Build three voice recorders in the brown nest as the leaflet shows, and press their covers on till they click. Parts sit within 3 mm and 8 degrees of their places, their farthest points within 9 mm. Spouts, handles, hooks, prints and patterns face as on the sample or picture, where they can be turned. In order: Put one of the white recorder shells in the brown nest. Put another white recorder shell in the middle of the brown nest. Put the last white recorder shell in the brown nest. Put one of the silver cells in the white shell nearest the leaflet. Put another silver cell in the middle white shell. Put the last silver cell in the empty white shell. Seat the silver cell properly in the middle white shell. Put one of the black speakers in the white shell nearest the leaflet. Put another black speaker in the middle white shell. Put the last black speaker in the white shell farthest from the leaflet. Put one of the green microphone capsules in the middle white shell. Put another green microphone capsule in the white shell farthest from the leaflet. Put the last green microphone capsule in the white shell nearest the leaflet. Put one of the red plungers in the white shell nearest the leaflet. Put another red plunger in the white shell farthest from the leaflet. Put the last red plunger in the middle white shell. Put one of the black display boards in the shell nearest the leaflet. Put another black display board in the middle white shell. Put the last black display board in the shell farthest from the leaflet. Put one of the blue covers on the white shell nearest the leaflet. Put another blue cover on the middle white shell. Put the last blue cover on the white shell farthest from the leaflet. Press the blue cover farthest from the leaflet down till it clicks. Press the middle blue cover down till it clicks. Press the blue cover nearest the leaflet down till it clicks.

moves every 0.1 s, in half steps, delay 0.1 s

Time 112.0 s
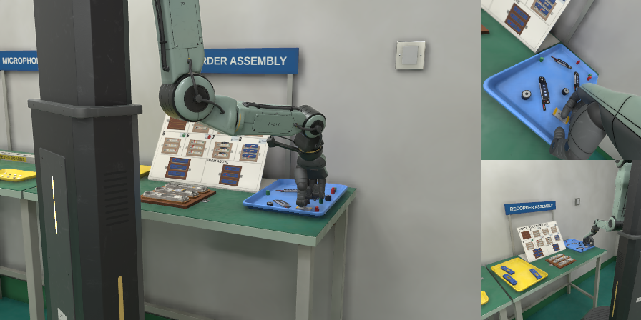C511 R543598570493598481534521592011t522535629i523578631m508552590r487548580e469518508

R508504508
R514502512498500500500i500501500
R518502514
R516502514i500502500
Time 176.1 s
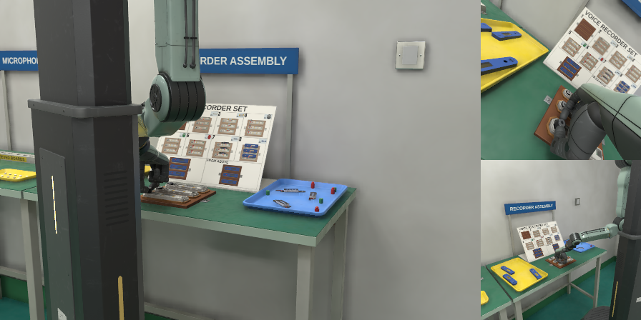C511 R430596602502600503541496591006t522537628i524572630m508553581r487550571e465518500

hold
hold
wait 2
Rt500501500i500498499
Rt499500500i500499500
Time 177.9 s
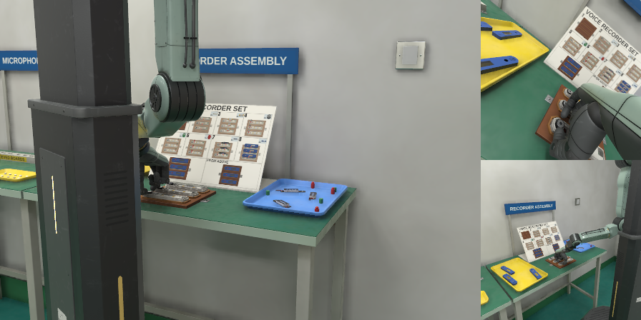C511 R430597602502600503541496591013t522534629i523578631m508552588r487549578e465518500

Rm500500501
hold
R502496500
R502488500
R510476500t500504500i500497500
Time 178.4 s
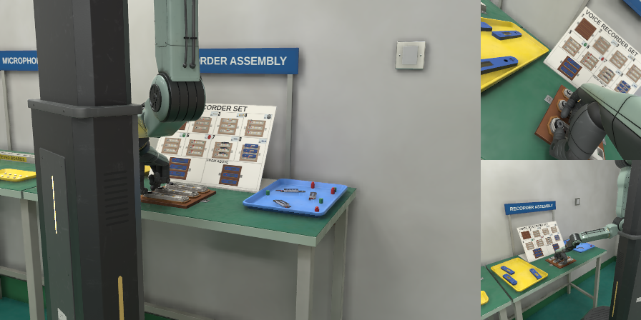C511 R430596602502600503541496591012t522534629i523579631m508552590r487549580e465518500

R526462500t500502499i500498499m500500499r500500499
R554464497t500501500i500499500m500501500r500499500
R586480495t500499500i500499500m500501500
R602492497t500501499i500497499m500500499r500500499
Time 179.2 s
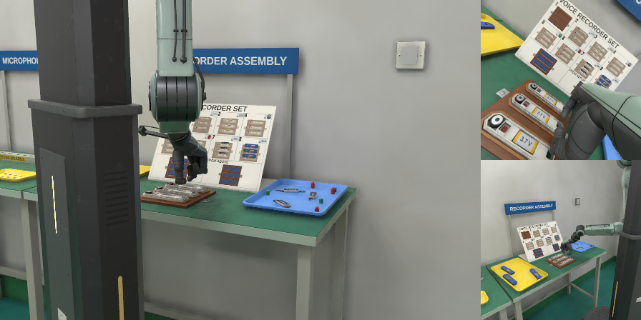C511 R461589601501600503541497591009t522536629i524575630m508553590r487549579e466516487

R594500503t500501500i500501500m500500501
R594500503i500501500m500500502
R596500503
R598500503
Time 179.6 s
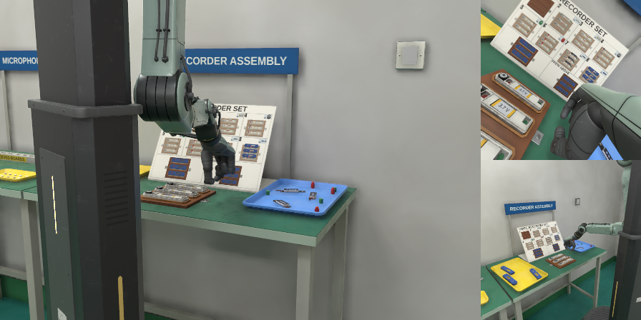C511 R483589602500600504540497591008t522537629i524575630m508552590r487549580e460516486

R602500501
R606500499
R608500499502502496500
R612500495
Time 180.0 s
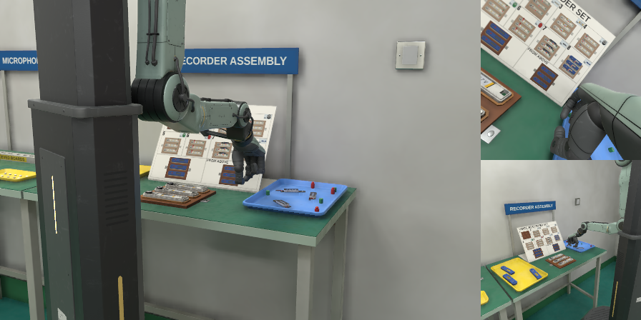C511 R506589602501600504541496591008t522537629i524575630m508552590r487549580e458517494

R618500490500500498500
R620500486
R622500482
R622500480
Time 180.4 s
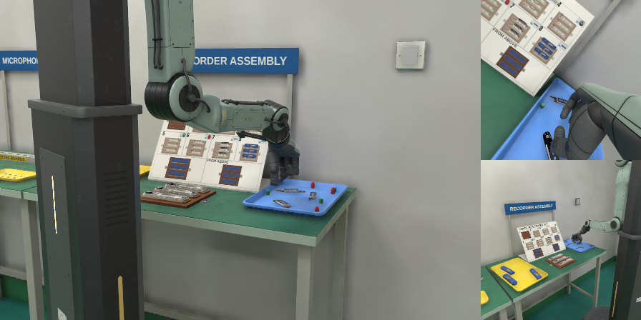C511 R532589599501600505541495591008t522537629i524575630m508552590r487549580e463518505

R618500476
R608506475
R584522479
R556532485
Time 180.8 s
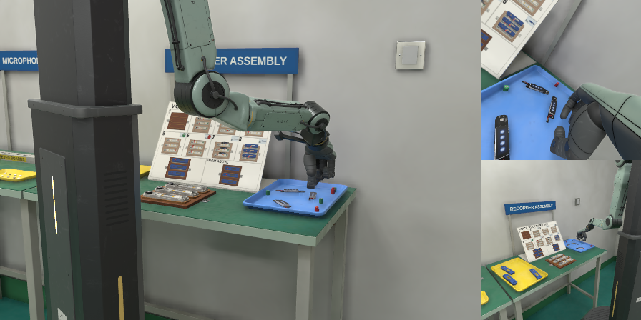C511 R557590594501600505541495591008t522537629i524575630m508552590r487549580e477516514

R528528492
R508518496
R500508500
hold
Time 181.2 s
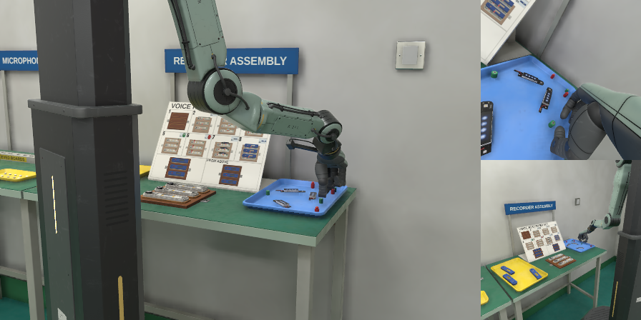C511 R563596592501600504541495591008t522537629i524575630m508552590r487549580e484515517

hold
hold
hold
R494504504502500498500
R490510506
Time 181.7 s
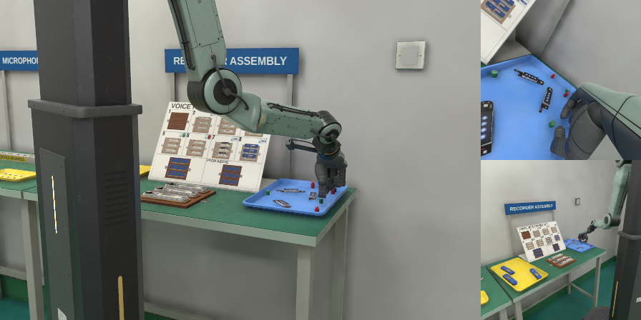C511 R563596593502600505541495591008t522537629i524575630m508552590r487549580e484515517

R490518506
R494520506
R496518502
R500512500
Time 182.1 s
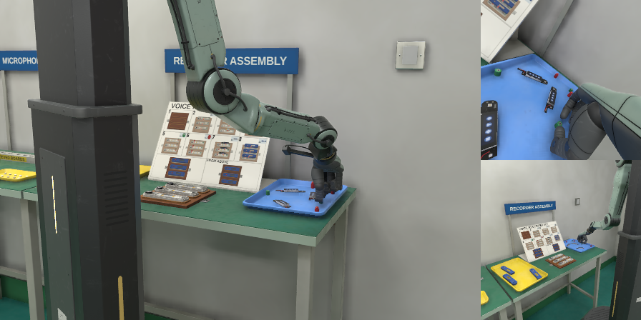C511 R561599594503600505541494591008t522537629i524575630m508552590r487549580e483515518

hold
hold
R498500500t500502499i500499500
Rt500505500i500495501
Ri500495500
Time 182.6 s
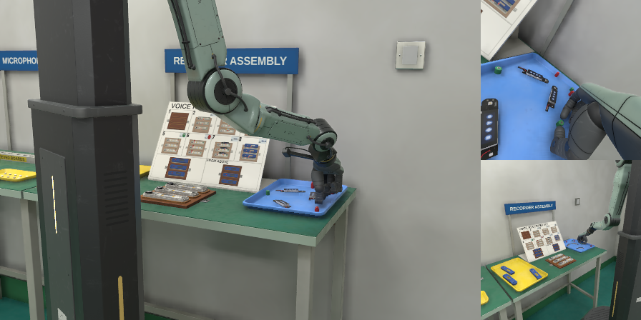C511 R561601594503600505541494591007t522537629i524575630m508552590r487549580e484515518

Ri501495500
Rt500502500i501494500
Rt500499500i500498500
Rt500500499i500499499m500500499r500500499
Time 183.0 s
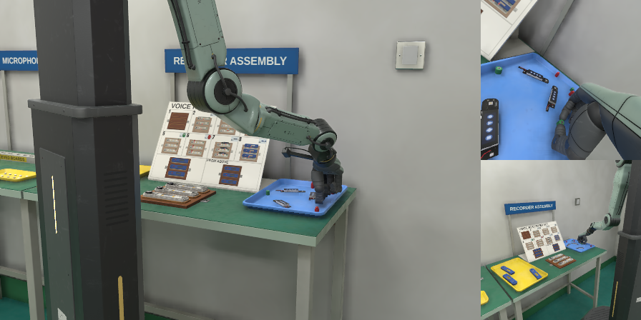C511 R560601594503600505541494591000t522542629i524570631m508552590r487549580e484515518

R500500500t500502498i500499498m500499496r500500496
Rt501504498i501497498
Rm500500496r500500496
Rm500500496r500500497
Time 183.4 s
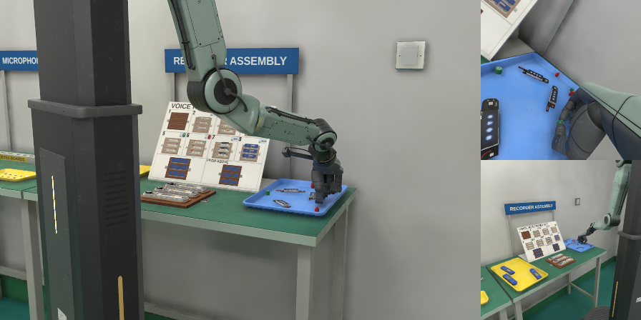C511 R560601594503600505541494591000t522541628i524569630m508552587r487549577e484515518

Rm500500496r500500497
Rm500500496r500501497
R500498500m500501497
R500492500
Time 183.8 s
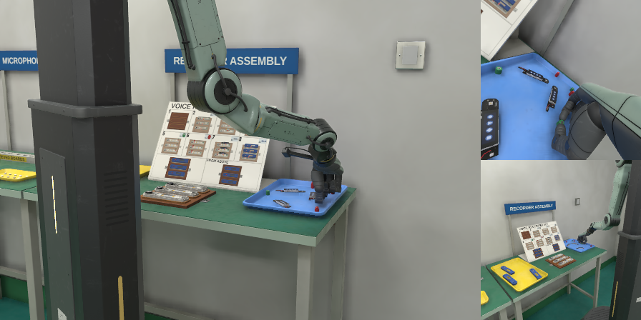C511 R560601594503600505541494591000t523542628i525569630m508552582r487549573e484515518

R498484500
R492466500
R480450502
R452452507
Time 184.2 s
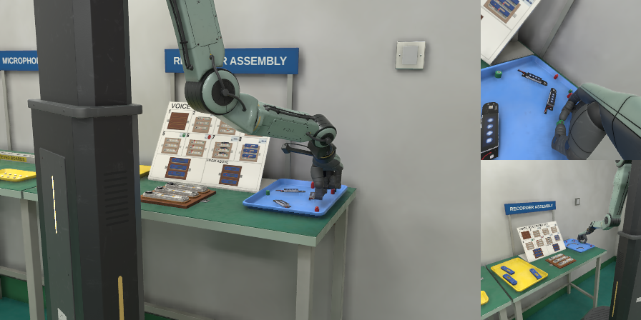C511 R560598594503600505541494591000t523542628i525569630m508553580r487550572e482515517

R424466509
R400484509
R388496511
R384500512
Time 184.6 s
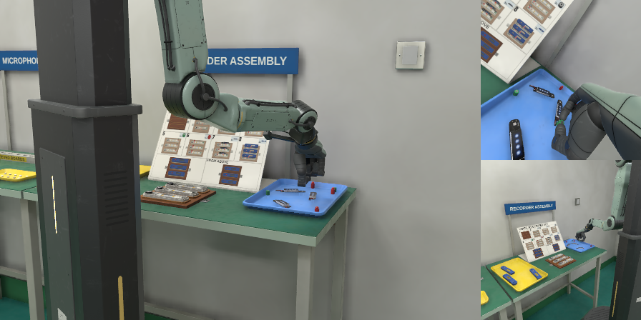C511 R544589596503600505541494591000t523542628i525569630m508553580r487550572e469517510

R384502512
R386502511502500502500
R388502511
R392502511
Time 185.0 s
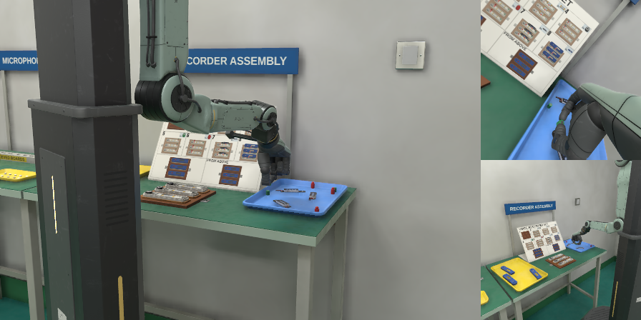C511 R519589598503600505541494591000t523542628i525569630m508553580r487550572e458518498

R396502511
R402500511502500500500
R406500511
R408502509
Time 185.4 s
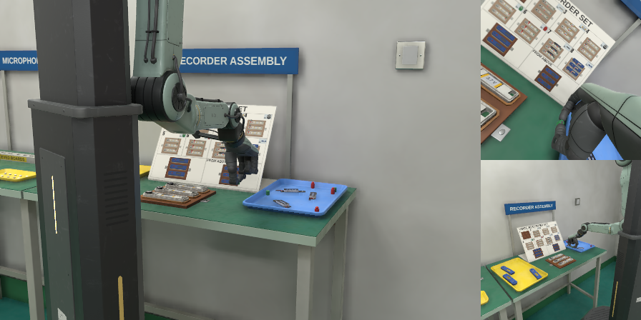C511 R496589601504600506541493591000t523542628i525569630m508553580r487550572e457516489

R408502511
R408504511
R418514509
R430526507
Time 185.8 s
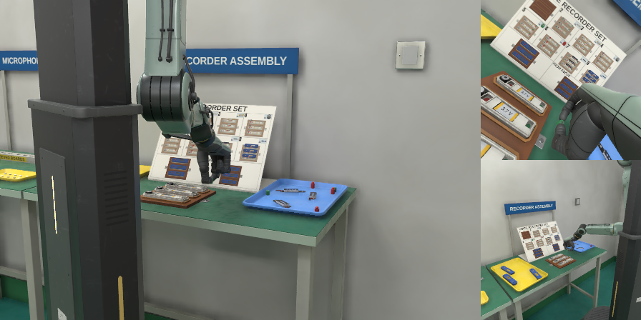C511 R475589603504600506541492591000t523542628i525569630m508553580r487550572e462516486

R454528505
R480522502
R496512500
R500504500
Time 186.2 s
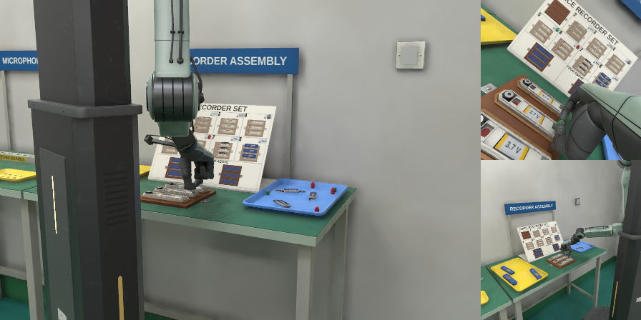C511 R464594604504600506541493591000t523542628i525569630m508553580r487550572e465517489

hold
R500500500
hold
hold
R500504500
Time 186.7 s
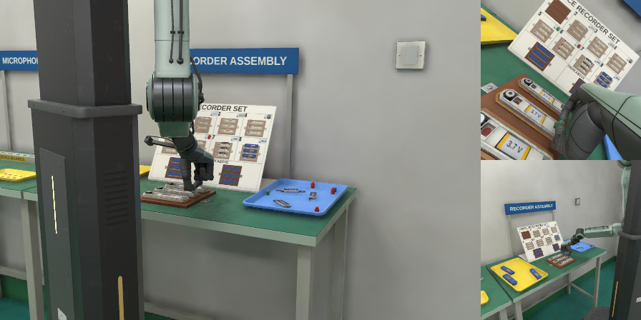C511 R464595604503600506541493591000t523542628i525569630m508553580r487550572e465517489

R500506500
R500508500
R500508500
hold
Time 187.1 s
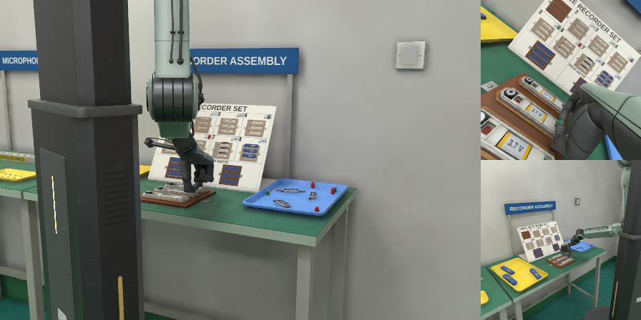C511 R464596604503600506541493591000t523542628i525569630m508553580r487550572e465517489

hold
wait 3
Rt500501500i500498500
Rt499500500i500499500
R500502500t500499500i500501500
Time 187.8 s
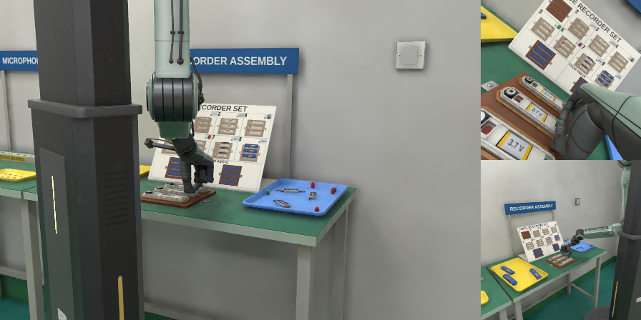C511 R464597604503600506541493591000t523542628i525569630m508553580r487550572e465517490

hold
Rt501499500i500502500
Rt500498500
Rt500496500i500503500
